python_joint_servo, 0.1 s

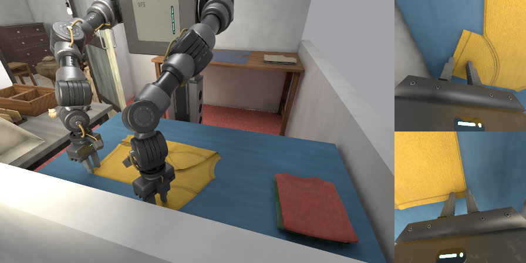R joints 80 -8 -127 45 -56 16 59, 603 -58 18, 0 0 -100, 100 4 0, 23. L joints 78 6 -129 31 -55 26 19, 662 246 19, 0 -1 -100, -94 33 0, 29. Torso joints 774. Base. Camera 989 496 527, -79 -29 -54, -34 94 -1
right.servo_j([1.394, -0.132, -2.214, 0.792, -0.984, 0.280, 1.025])
right.gripper.move(0.023)
left.servo_j([1.363, 0.096, -2.259, 0.545, -0.968, 0.457, 0.332])
left.gripper.move(0.029)
torso.move(0.774)
base.move(0.000, 0.000, 0.000)

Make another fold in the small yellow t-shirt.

right.servo_j([1.385, -0.135, -2.217, 0.782, -0.980, 0.279, 1.022])
left.servo_j([1.351, 0.087, -2.270, 0.525, -0.959, 0.466, 0.332])
